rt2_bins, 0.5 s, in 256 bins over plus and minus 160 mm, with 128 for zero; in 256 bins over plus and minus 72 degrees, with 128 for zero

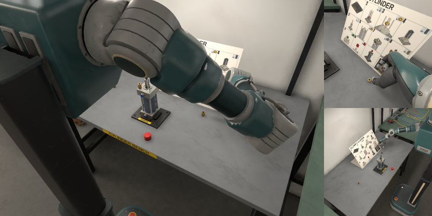R 538 -120 112, -14 37 -92, 94 35 -1, 20, tips 15 22 124, 15 71 126, 6 43 75, -10 40 66, -21 39 60. Base. Camera -219 -387 771, 61 42 -67, 52 -85 -6

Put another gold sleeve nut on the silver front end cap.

0 121 125 92 134 130 125 202 128 128 128 128 128 128 128 128 128 128 128 128 128 128 128 128 128 128
